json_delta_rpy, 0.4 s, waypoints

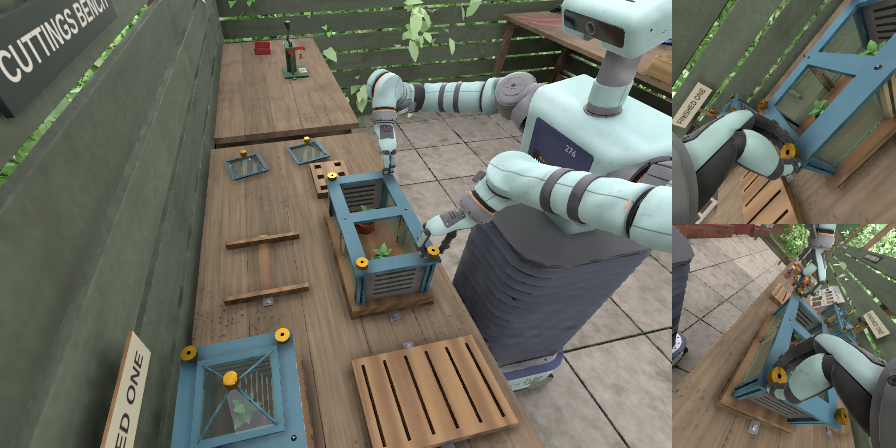R 480 -152 168, -1 -1 -100, 22 98 -1, 17, tips 13 24 105, 20 54 106, 5 54 105. L 478 151 169, 0 1 -100, -100 5 0, 18, tips 13 -25 104, 20 -55 105, 6 -55 106. Base. Camera 766 566 690, -14 -71 -69, -98 21 -1

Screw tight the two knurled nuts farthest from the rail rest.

{"right": {"position": {"x": -0.2, "y": 1.2, "z": -0.3}, "rotation": {"roll": 0.3, "pitch": -0.6, "yaw": -6.5}, "grip": 0.25, "thumb": {"thumb_x": 0.0, "thumb_y": -1.1, "thumb_z": 0.0}, "index": {"index_x": 0.2, "index_y": 2.2, "index_z": 0.0}, "middle": {"middle_x": 0.0, "middle_y": 2.1, "middle_z": 0.0}}, "left": {"position": {"x": 1.0, "y": 2.1, "z": -0.1}, "rotation": {"roll": -0.7, "pitch": 0.0, "yaw": -6.2}, "grip": 0.25, "thumb": {"thumb_x": 0.0, "thumb_y": 1.1, "thumb_z": 0.0}, "index": {"index_x": 0.1, "index_y": -1.0, "index_z": 0.0}, "middle": {"middle_x": -0.2, "middle_y": -1.0, "middle_z": 0.0}}, "base": {"forward": -0.1, "left": 0.0, "turn_left": 0.0}}
